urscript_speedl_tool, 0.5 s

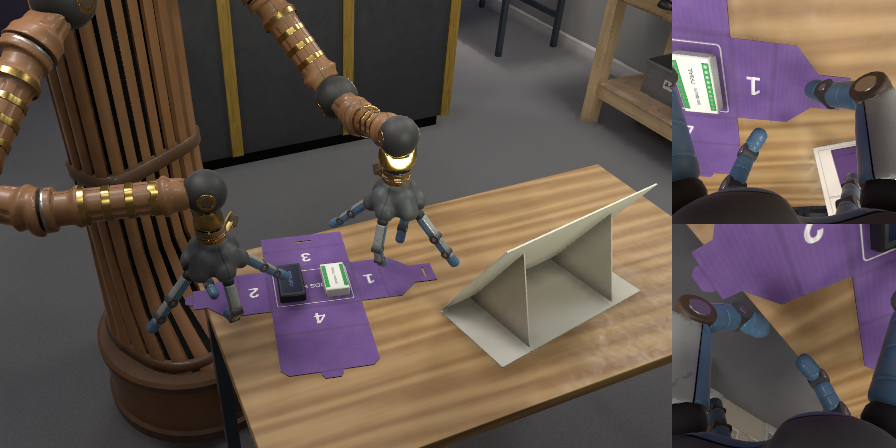R -240 951 1024, 0 100 0, 54 0 -84, 49, tips 0 -34 165, 146 0 157, 0 34 164, -146 0 158. L 122 924 1185, 0 100 0, 48 0 88, 72, tips 0 46 179, 146 0 157, 0 -46 179, -145 0 158. Base. Camera 1010, 0 59 81, 100 0 0

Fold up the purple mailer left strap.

speedl(in_tool([0.000, 0.000, 0.000, 0.00, 0.00, 0.00]), a=5) # right
rq_move(190) # right
set_thumb([0.000, 0.000, 0.000]) # right
set_index([0.000, 0.000, 0.000]) # right
set_middle([0.000, 0.000, 0.000]) # right
set_ring([0.000, 0.000, 0.000]) # right
speedl(in_tool([-0.133, 0.100, 0.003, 0.00, 0.00, -1.14]), a=5) # left
rq_move(162) # left
set_thumb([0.000, 0.000, 0.000]) # left
set_index([0.000, 0.000, -0.002]) # left
set_middle([0.000, 0.000, 0.000]) # left
set_ring([0.000, 0.000, 0.000]) # left
set_base([0.000, 0.000, 0.000])
